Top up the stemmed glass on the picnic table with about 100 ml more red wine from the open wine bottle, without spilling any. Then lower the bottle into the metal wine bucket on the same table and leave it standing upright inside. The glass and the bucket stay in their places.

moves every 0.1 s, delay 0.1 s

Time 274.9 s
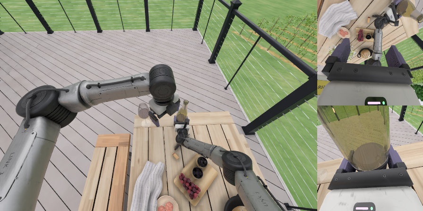C554 R540693361505515599600500495075e575631268 L505604312510599499576493565094e421570299 E504554

hold
hold
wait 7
R500499500
R500497500 L500499501501501500474
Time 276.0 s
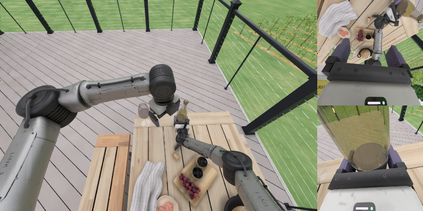C554 R540693361505515599600500495075e575631268 L505604312510599499576493565094e421570299 E504554

R498492501e504494505 L498497502502503500500
R496484503 L496495504503505501500
R493472506 L494491508505508501500
R492463507 L493488510507510501500
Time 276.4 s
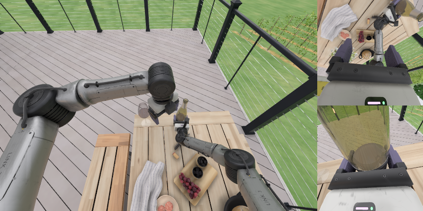C554 R538687361505516599600500495075e578627270 L504602314510599503581490558076e420568299 E504554

R490463506501500498500 L491487511508512501500
R491467506501500496500 L491486511508513502500
R491473505501500492500 L490486512508514502500
R494479505501499488500 L490486512509514502500
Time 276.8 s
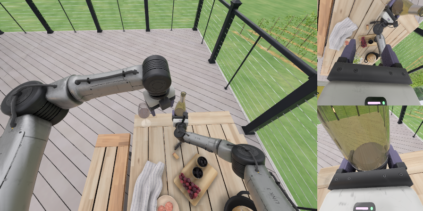C554 R534674363506515599600493495075e582621273 L500596318509599513591487540068e416565298 E504554

R495487504500499485500e496489509 L491486512509513501500
R496491503500499484500e495491508 L491485512509513501500
R496492503500499483500e494492507 L490485512509513502500
R497493502501499483500e494493507 L491485512509514502500
